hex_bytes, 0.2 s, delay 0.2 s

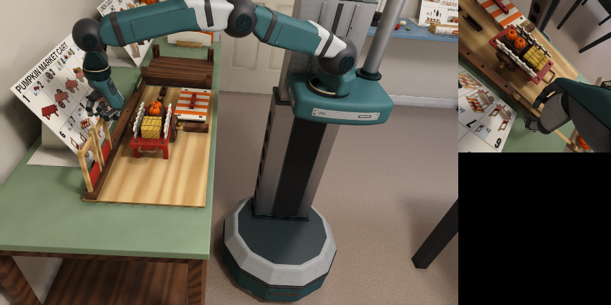R -332 518 758, -60 80 1, 80 60 -1, 2, tips 16 33 122, 19 59 108, 5 40 64. Base. Camera 1501, 5 63 77, 100 -8 0

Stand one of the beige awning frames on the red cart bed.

803894888800800800F5D800800800800800800800800800800800800
